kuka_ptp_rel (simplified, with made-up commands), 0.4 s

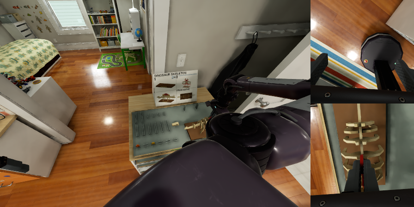R joints 65 120 -97 102 -59 6 13, 173 -606 1003, 0 0 -100, 87 -49 0, 4. L joints 146 53 -135 117 -80 29 144, 420 275 1220, 0 0 -100, 0 -100 0, 110. Torso joints 879. Base. Head -40 48. Camera 114 -52 1588, 51 -43 -75, -64 -77 0

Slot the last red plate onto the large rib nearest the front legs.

R: PTP_REL {A1 -0.12, A2 -0.90, A3 -1.43, A4 -0.63, A5 1.57, A6 -0.25, A7 0.14}
R: GRIP(0.3)
